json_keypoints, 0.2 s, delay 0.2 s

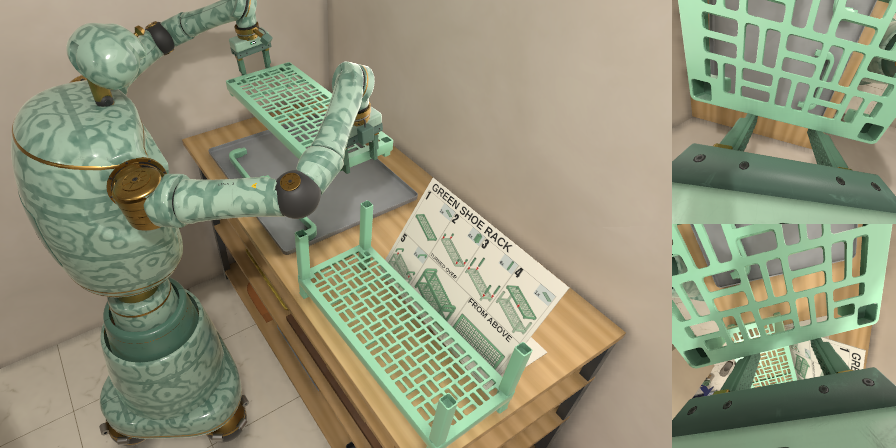R 563 -293 1108, 10 -2 -99, 100 3 10, 70. L 551 258 1109, 10 2 -100, -100 -2 -10, 70. Base. Camera -5 -1113 1825, 38 63 -68, 85 -53 -1
{"right": {"points": [551.6, -290.6, 1227.0, 518.4, -294.6, 1103.2, 608.2, -292.3, 1112.0]}, "left": {"points": [539.5, 256.1, 1228.1, 506.3, 257.4, 1104.3, 595.6, 259.3, 1113.0]}, "base": [0.0, 0.0, 0.000]}

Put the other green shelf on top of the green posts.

{"right": {"points": [550.9, -279.3, 1227.9, 516.8, -280.0, 1104.4, 606.6, -278.8, 1112.5]}, "left": {"points": [537.6, 246.0, 1229.1, 504.6, 244.3, 1105.4, 593.8, 246.5, 1114.0]}, "base": [-11.4, -10.8, 0.000]}
